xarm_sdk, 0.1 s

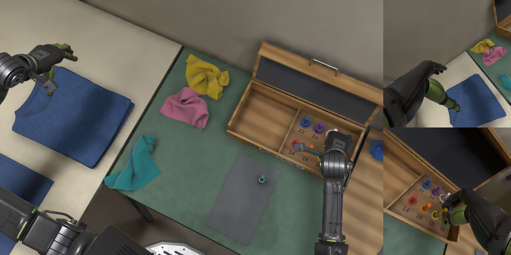R 641 -290 946, 1 0 -100, 100 2 1, 1, tips 15 40 123, 24 60 126, 6 51 124, -10 43 56, -22 42 51. L 421 450 1226, 0 0 -100, -100 -1 0, 96, tips 15 12 123, 21 -106 124, 4 -106 125, -13 -107 122, -28 -104 102. Base. Camera 84 -174 2371, 29 19 -94, 45 -89 -4
right.set_servo_cartesian([641.3, -290.0, 946.4, 179.5, 0.2, 90.9])
right.set_gripper_position(9)
right.move_thumb(15.2, 39.7, 123.2)
right.move_index(24.1, 60.2, 125.7)
right.move_middle(5.7, 51.3, 124.1)
right.move_ring(-10.1, 42.7, 56.0)
right.move_little(-22.0, 42.1, 50.7)
left.set_servo_cartesian([420.5, 449.6, 1225.6, 179.9, -0.2, -89.5])
left.set_gripper_position(850)
left.move_thumb(15.0, 12.0, 123.1)
left.move_index(21.1, -105.6, 124.2)
left.move_middle(4.0, -106.2, 125.3)
left.move_ring(-12.6, -106.9, 121.5)
left.move_little(-28.2, -104.4, 102.2)
base.move(0.0, 0.0, 0.0)

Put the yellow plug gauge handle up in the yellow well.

right.set_servo_cartesian([641.4, -290.0, 946.6, 179.5, -0.2, 90.9])
right.set_gripper_position(0)
right.move_thumb(16.2, 42.9, 122.3)
right.move_index(22.1, 52.2, 123.7)
right.move_middle(6.7, 53.6, 124.8)
right.move_ring(-10.5, 43.2, 56.6)
right.move_little(-21.6, 42.2, 50.6)
left.set_servo_cartesian([420.6, 449.8, 1225.4, 179.9, -0.2, -89.5])
